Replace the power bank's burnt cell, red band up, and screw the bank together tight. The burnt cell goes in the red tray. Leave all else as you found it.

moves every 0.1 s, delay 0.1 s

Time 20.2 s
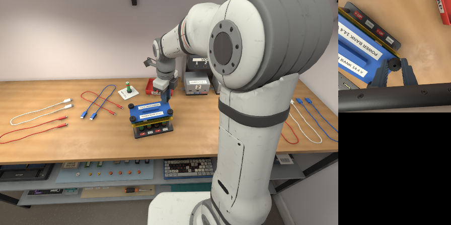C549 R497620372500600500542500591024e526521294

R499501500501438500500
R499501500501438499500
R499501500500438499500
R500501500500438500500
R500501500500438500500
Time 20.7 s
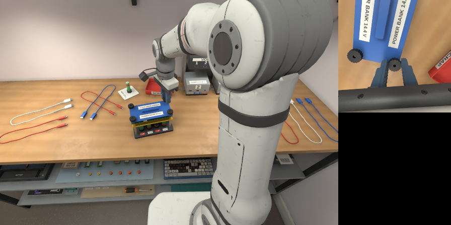C549 R497620372500600500436500577024e526521294

R500501500500443500510
R500501500500465500509
R500501500500492500500
R500500500500524500500
R500499500500547500500
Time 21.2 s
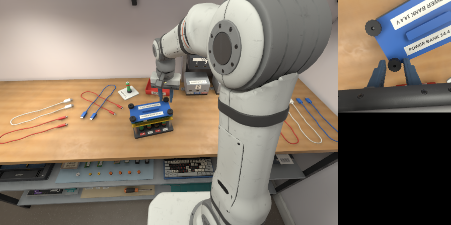C549 R497620372500600500401500515033e526521294

R500499500500558500500
R500500500500561500500
R500500499500561500500
R500500499500561500500
R500500500500561500500
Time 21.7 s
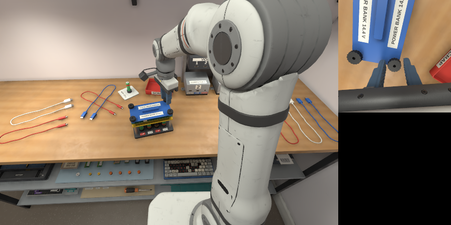C549 R497620372500600500468500595033e526521294

R500500500500561501500
R500500500500561501500
R500500500500561500500
R500500500500560500500
R500500500500560500500
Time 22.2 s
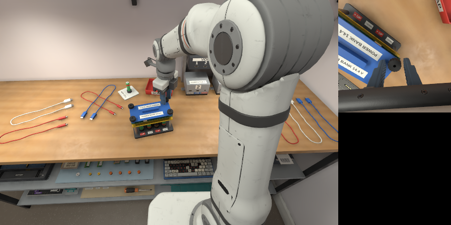C549 R497620372500600500571500570033e526521293

R500499500500561501500
R500500500500561501500
R500500500500561500500
R500500500499561500500
R500500500500561501500
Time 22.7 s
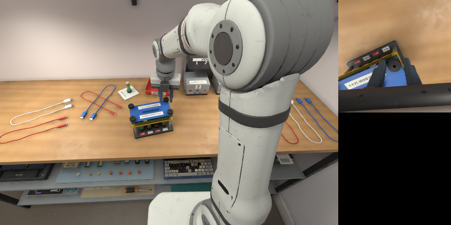C549 R497620372500600500598500479033e526521293

R500500500500561501500
R500499499500561500500
R500500500500560500500
R500500500500560500500
R500500500500561501500
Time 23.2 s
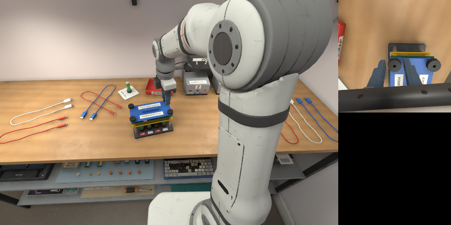C549 R497620372500600500525500403033e526521293

R500500500500561501500
R500500500500557500486
R500499500500538500500
R500500500500516500500
R500500500500504500500
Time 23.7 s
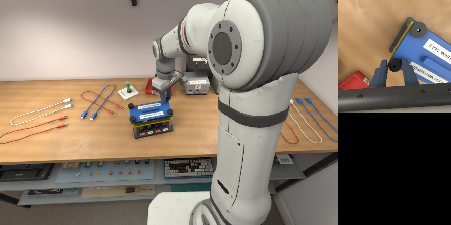C549 R497620372500600500432500427023e526521294

hold
R500500500500500500496
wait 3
R500500500500475500500
R500500500500450500500
R500500500500439500500
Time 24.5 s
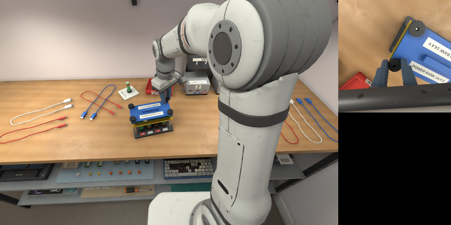C549 R497620372500600500450500414023e526521294

R500500500500439500500
R500500500500439500500
R500500500501439500500
R500500500501439500500
R500500500501438499500
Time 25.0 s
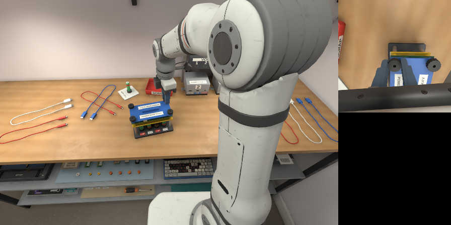C549 R497620372500600500545500411023e526521294

R500500500500438499500
R500499500500439500500
R500500500500439500500
R500500500500438500500
R500500500500438500500
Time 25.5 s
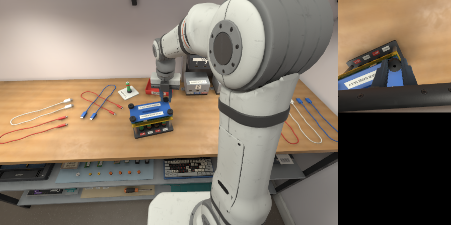C549 R497620372500600500599500513023e526521294

R500499500501439500500
R500499500501439500500
R500499500501438499500
R500499500500438499500
R500500500500439499500
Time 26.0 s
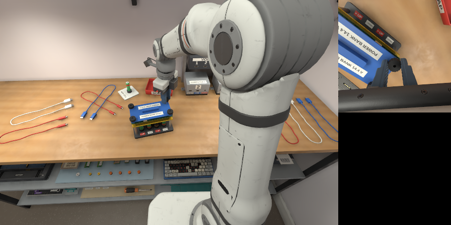C549 R497620372500600500541500591023e526521293

R500500500501439500500
R500499500500438500500
R500500500500438500500
R500500500501439500500
R500500500501439500500
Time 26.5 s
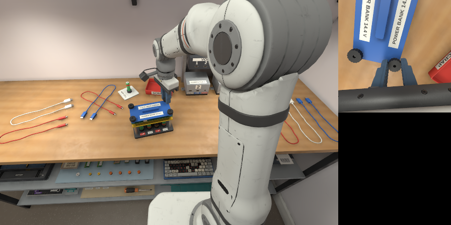C549 R497620372500600499428500569023e526521294

R500500500501443500510
R500500500500465500500
R500500500500492500500
R500499500500524500500
R500499500500548500500
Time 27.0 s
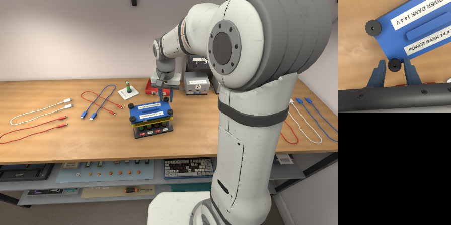C549 R497620372500600499402500518033e526521294

R500500500500559500500
R500500500500561500500
R500500500500561500500
R500500500500561500500
R500500500500561500500
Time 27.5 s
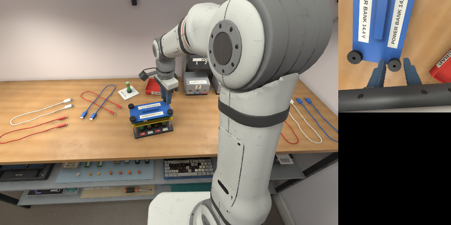C549 R497620372500600500458500591033e526521294

R500500499500560500500
R500499499500560500500
R500499500500561501500
R500500500500561501500
R500500500500561500500
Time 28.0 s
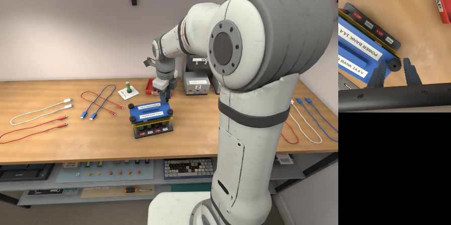C549 R497620372500600500563500578033e526521293

R500500500500561500500
R500500500500561501500
R500500500500561501500
R500500500499561500500
R500500500499560500500
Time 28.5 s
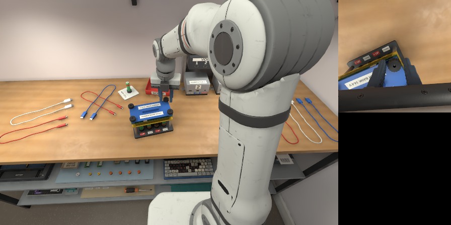C549 R497620372500600500595500468033e526521294

R500500500500560500500
R500499500500561500500
R500499500500561501500
R500500500500561501500
R500500499500561500500
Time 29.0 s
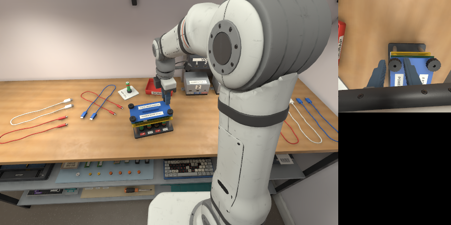C549 R497620372500600499525500403033e526521294

R500500500500561500500
R500500500500557500486
R500500500500537500500
R500500500500516500500
hold
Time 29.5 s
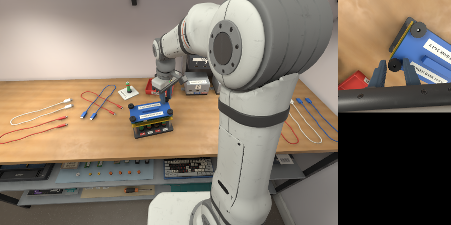C549 R497620372500600500433500425026e526521294

hold
hold
R500500500500500500494
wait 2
R500500500500475500500
R500500500500450500500
R500500500500440500500
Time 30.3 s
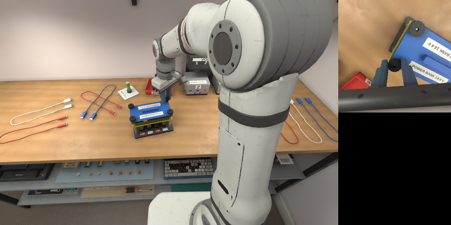C549 R497620372500600500441500420024e526521294

R500500500501439500500
R500500500501439500500
R500500501500439499500
R500499501500438499500
R500500501501438500500
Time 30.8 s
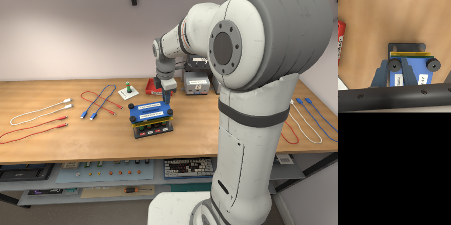C549 R497620372500600500555499417024e526521294

R500500500500439500500
R500499500500439500500
R500499500500438500500
R500500501501438500500
R500500501501439500500
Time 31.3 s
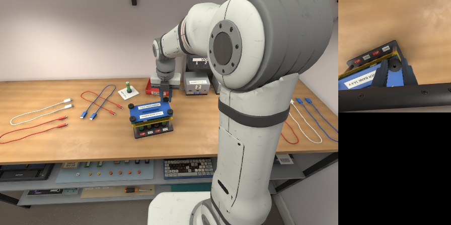C549 R497620372500600499600500502024e526521294

R500499501501439499500
R500499501500438499500
R500499500500438500500
R500499500501439500500
R500500500501439500500
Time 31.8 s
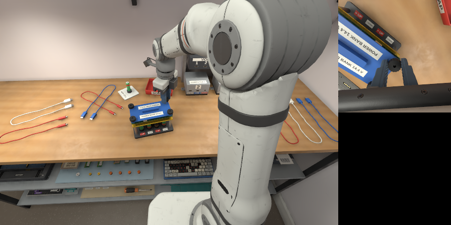C549 R497620372500600499541501591024e526521294

R500500500501439500500
R500500501501438500500
R500500500501438500500
R500500500500439499500
R500500500500439499500
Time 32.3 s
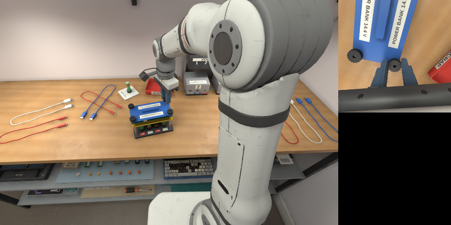C549 R497620372500600500428500569024e526521294

R499499500500443500500
R500499500500463500500
R500498500
R500497500
R500496500
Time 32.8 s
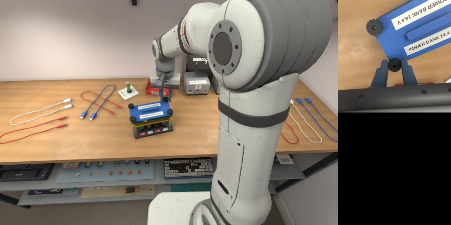C549 R497620372500600500401500510024e526521293

hold
hold
hold
R502491501500508500500
R504483504500519500500
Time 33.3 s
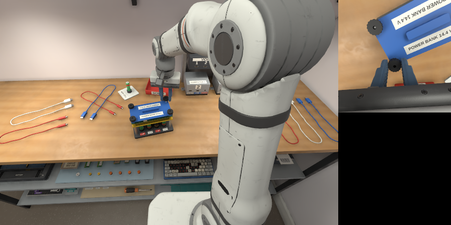C549 R497618372500600500401500512024e526521293

R511485509500534501500
R519494515500546500500
R523499518500552500500
R523500519500553500500
R523500518500554500500
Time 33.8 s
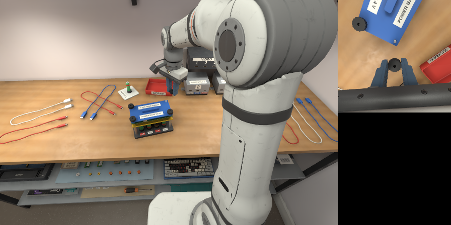C549 R505613379500600500434500575024e528521295

R523502519500554500500
R522505517500553500500
R520510516500553500500
R516520513500554500500
R513530511500553500500
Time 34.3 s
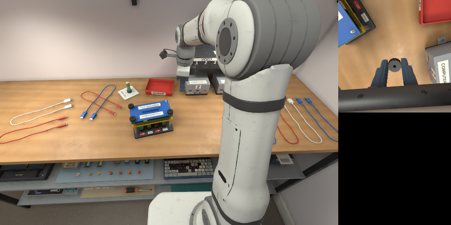C549 R517618389500600500536500593024e530525304

R508541506500549500500
R504548502500544500500
R500548500500539500500
R499542500500532500500
R500530500500521500500
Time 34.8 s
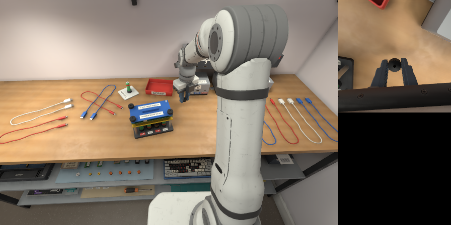C549 R519641390500600499591500542024e530530314

R500518500501510500500
R500508499
R500502499500500500514
R500500500
hold
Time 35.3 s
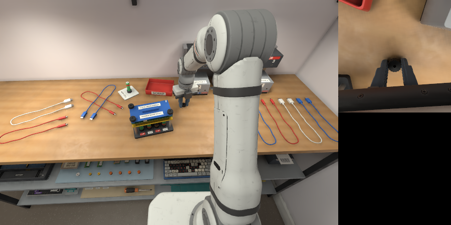C549 R519646390500600500594500534027e529532317

hold
hold
hold
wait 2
R500489500500503500495
R500477500500509500500
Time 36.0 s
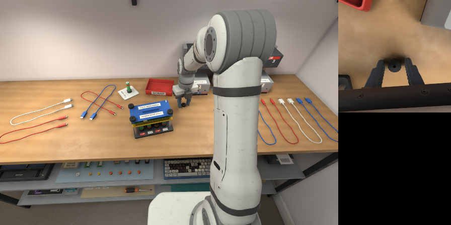C549 R519646390500600500594500534038e529532317

R500463500500521500500
R500456499500532500500
R499451498500540500500
R498453495500544500500
R495461489500547500500
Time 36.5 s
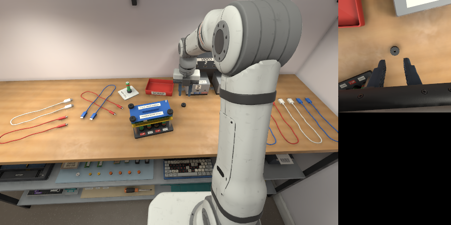C549 R519625390500600500599500483033e530527308

R491472482500549501500
R488483476500550501500
R486491472500550500500
R485496469499550500500
R484498467500550501500
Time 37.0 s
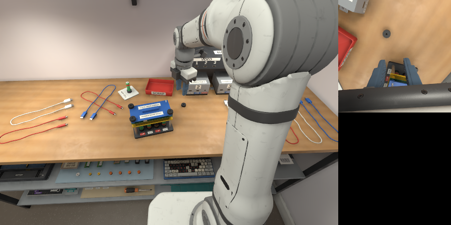C549 R513614377500600500540500408033e531520292

R484500467500551501500
R483500467500551501500
R483500468499550501500
R485500469499547500500
R488500475500539500500
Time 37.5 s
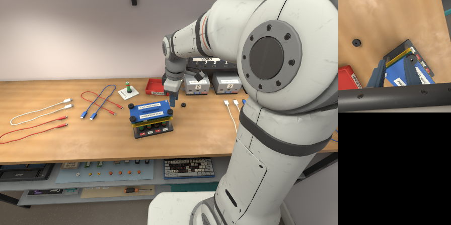C549 R504614360500600500453500412033e531517279

R491499482500528500500
R495499491500515501500
R499500497
hold
R500500500
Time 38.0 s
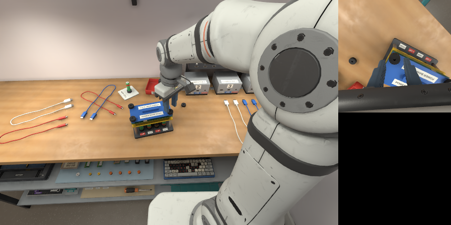C549 R502614355500600500432500427033e532517275

R500501500
R500507500
R500513500
R500516500
R500515500
R500509500
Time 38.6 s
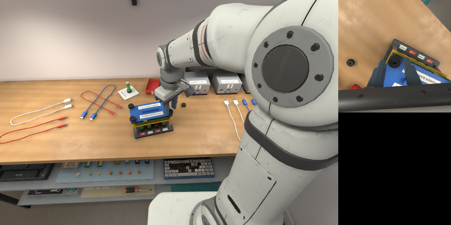C549 R502618355500600500432500427033e531517277

R500503500500500500480
hold
R500500500
hold
R500500500500496500500
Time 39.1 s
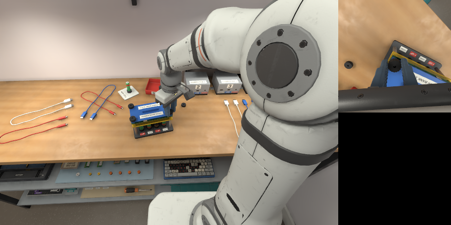C549 R502621355500600500432500427023e531517279

R500500500500475500500
R500500500500452499500
R500500500500441499500
R500500500500439499500
R500500500500439500500
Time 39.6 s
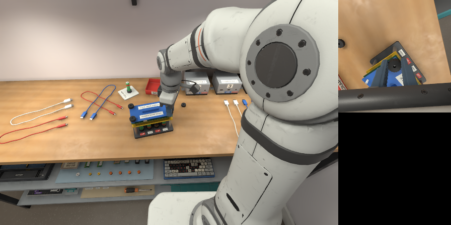C549 R502621355500600500482500402023e531517279

R500500500500438500500
R500500500500438500500
R500500500500439500500
R500500499500439499500
R500500499500438499500
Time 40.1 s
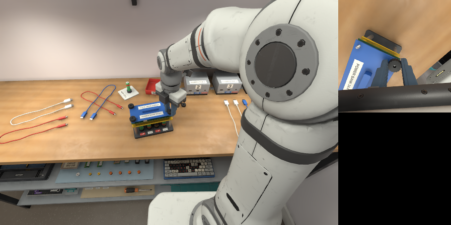C549 R502621355500600500581500441023e531517279

R500500499500438500500
R500500499500439499500
R500500499500439499500
R500500499500438499500
R500500499500438499500
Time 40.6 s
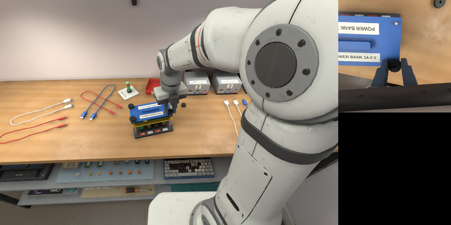C549 R501621355500600500588500547023e531517279

R501500499500439499500
R501500500501439500500
R501500500501438500500
R501500500501438499500
R501500500501439499500
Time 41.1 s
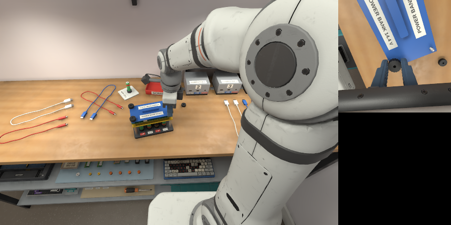C549 R502621355500600499485501599023e531517279

R501500500501439499500
R501500500500438500500
R501500500500438500500
R500500500500443500510
R500500500500465500500
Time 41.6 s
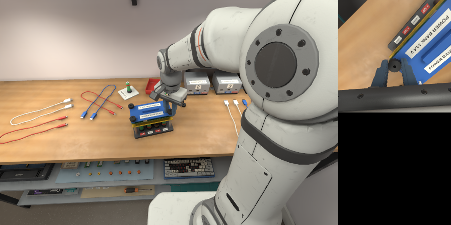C549 R502621355500600500408500540023e531517279

R500500500500493500500
R500500500500524500500
R500500500500548500500
R500500500500559500500
R500500500500561500500
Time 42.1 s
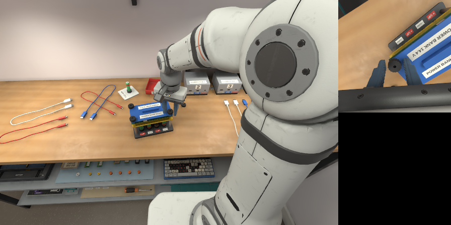C549 R502621355500600500410500544033e531517279

R500499500500561500500
R500499500500561500500
R500500500500560500500
R500500500500560500500
R500500500500561500500
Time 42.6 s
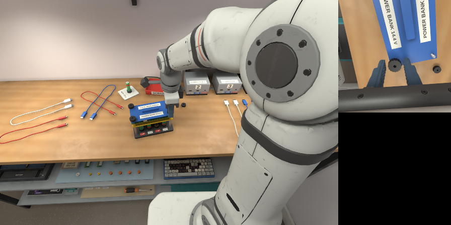C549 R502621355500600500510500599033e531517279

R500500500500561500500
R500500500500561501500
R500500500500561501500
R500499500500561500500
R500500500500561500500
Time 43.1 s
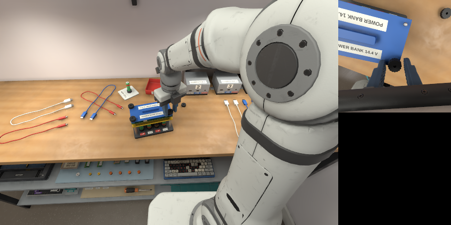C549 R502621355500600500589500545033e531517279

R500500500500561501500
R501500500500561501500
R500500500500560500500
R500500500500560500500
R500500500500561501500
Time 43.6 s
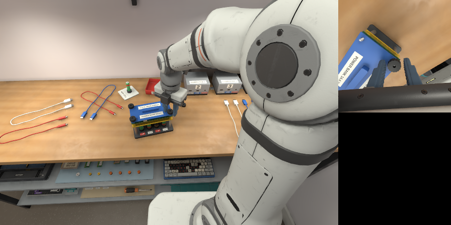C549 R502621355500600500580500440033e531517279

R500499500500561501500
R500499500500561500500
R500500500500561500500
R500500500500561501500
R500500500500557501485
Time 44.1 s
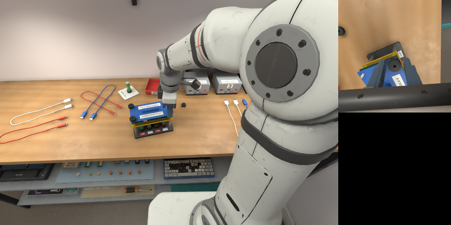C549 R502621355500600500482500402033e531517279

R500500500500537500500
R500500500500516500500
R500500500500504500500
hold
hold
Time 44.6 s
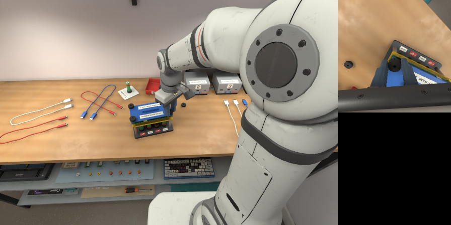C549 R502621355500600500432500427024e531517279

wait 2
R500500500500475500500
R500499500500450500500
R500499500500440499500
R500500500500439499500
R500500500500439500500
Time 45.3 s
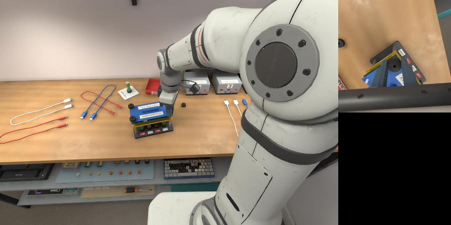C549 R502621355500600500482500402024e531517279

R500499500500439500500
R500500500500438500500
R500500500500438500500
R500500500500439500500
R500500500500439500500
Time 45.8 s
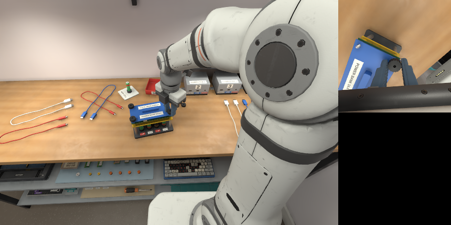C549 R502621355500600500587500450024e531517279

R500500500500438500500
R500500500501438500500
R500500500501439500500
R500500500500439499500
R500499500500439499500
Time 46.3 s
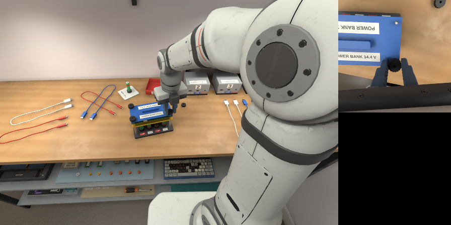C549 R502621355500600500588500547024e531517279

R500499500500438499500
R500499500501438500500
R500500500501438500500
R500500500501439500500
R500499500500439500500
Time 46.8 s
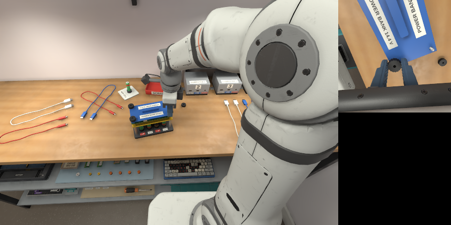C549 R502621355500600500496500600024e531517279

R500500500501439500500
R500500500501438500500
R500500500500438499500
R500499500500443499510
R500500500500465500509
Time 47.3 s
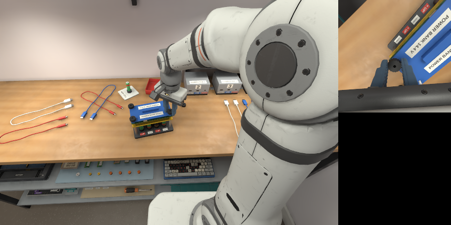C549 R502620355500600500405500530024e531517279

R500500500500493500500
R500500500500524500500
R500499500500548500500
R500499500500559500500
R500500500500561500500
